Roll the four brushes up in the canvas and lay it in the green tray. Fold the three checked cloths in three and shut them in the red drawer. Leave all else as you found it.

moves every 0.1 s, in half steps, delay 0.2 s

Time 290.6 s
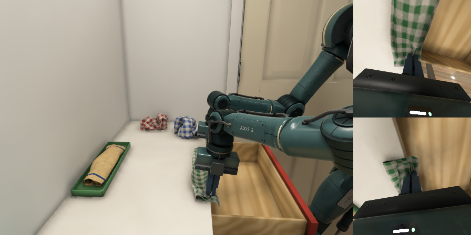C519 R527603446488599501599512489003e604561466 L522603393488599502599512492003e565533327

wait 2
L500500500
R506500499502500502538 L506500501500498502537
R516500498501498508500 L518500500501498508500
R520502498501498514500 L524502496501498514500
R518506500502498520500 L520504498500500520500
R508508501504498524500 L510506501502500524500
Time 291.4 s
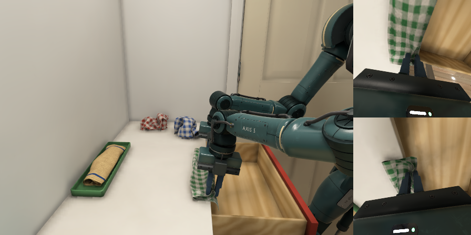C519 R529603445486599501598514490013e607563466 L524603393486599502599514492016e565533326

R500506502503496528500 L502506498501500528500
R496506502503496532500 L498504500503500532500
R496506502503498534500 L498506500503500534500
R496506502503500534500 L498506500503500534500
R496506500503500536500e551508515 L498506502503500534500
